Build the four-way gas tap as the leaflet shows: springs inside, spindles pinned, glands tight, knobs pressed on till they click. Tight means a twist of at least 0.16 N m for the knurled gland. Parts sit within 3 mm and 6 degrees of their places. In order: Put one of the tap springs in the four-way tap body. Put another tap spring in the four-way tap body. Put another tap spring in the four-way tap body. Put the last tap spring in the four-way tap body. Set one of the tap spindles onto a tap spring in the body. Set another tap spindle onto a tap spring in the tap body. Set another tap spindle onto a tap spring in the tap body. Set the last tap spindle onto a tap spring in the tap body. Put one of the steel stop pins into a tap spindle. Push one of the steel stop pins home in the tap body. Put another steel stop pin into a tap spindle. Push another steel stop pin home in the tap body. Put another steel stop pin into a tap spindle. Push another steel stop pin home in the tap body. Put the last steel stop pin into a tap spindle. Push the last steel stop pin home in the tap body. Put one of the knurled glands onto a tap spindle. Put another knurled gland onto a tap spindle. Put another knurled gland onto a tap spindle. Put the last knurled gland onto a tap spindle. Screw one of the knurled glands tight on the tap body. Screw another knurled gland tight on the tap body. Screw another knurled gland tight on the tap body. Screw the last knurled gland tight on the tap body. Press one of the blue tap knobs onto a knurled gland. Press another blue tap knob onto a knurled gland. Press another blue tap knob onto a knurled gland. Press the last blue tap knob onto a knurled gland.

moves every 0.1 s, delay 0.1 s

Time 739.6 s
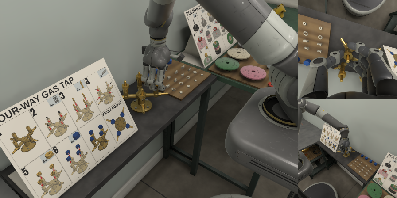C537 R512651476499600500455500411021t500479675i530509674m500524678r470508674e524524396

R497500498500503500500
R496500498500505501500
R496500498500507501500
R497500498500505500500
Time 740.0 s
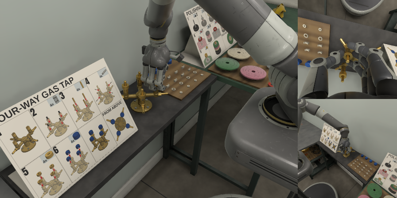C537 R512651476499600500449500414021t500479675i530508674m500523678r470508674e524525396

R497501499500503500500
hold
hold
R496500499500502500500
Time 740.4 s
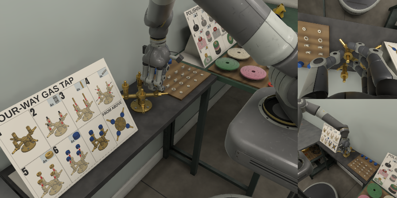C537 R512651476499600500446500416021t500479675i530508674m500523678r470508674e524525396

hold
hold
R500500500500500500500
hold
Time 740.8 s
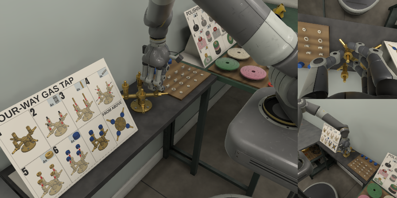C537 R512651476499600500445500417021t500479675i530508674m500524678r470508674e523525396

Rt500519493i500499500m500477492
hold
hold
R500500500500500500500
Rt500519493i500499500m500476491r500499500
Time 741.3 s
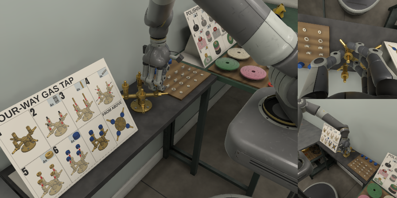C537 R512651476500600499445499416020t500480675i530507674m500524679r470508674e524525396

Rm500475490r500498499
hold
R500500500
hold
Rt500519493i500499500m500474490
hold
Rt500514495m500480493
Rt500505498m500493498r500499500
Rt500499500i500502500m500501500r500501500
Rt500498500i500503500m500502500r500502500
Rt500497499i500505500m500503500r500504500
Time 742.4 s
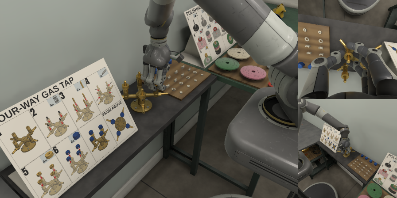C537 R512651476499600500445499416024t500479676i530507674m500527679r470508674e524525396

Rt500496499i500505500m500503499r500505500
Rt500488499i500517502m500509499r500517502
Rt500489500i500518503m500506499r500521503
Rt500492501i500516504m500502500r500516503
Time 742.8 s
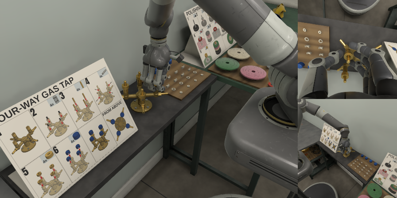C537 R512651476500600500445499416039t500471675i530520676m500533678r470522676e524525396

Ri500509502m500497500
R499500500i500505501
R494501499
R490501499500501501500
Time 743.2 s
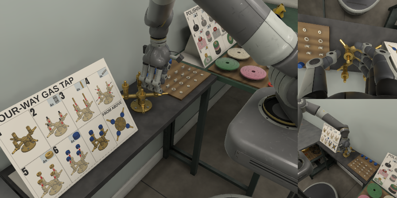C537 R511651476499600500445499416040t500467676i530529678m500531678r470529678e523525396

R493501499
hold
hold
hold
R500500500500499500500
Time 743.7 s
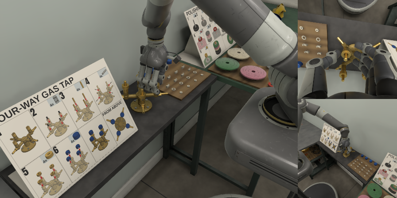C537 R509651475499600500444499417040t500467676i530530678m500530678r470530678e523525396

R500500500500493500500
R500500500501486500500
R500500501501483500500
R500499500500482500500
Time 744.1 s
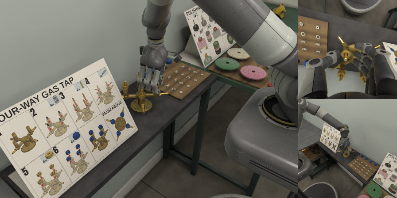C537 R509651475499600500457500410040t500467676i530530678m500530678r470530678e524525396

R500499500500484500500
R500500500500487500500
R500501500500492500500
hold
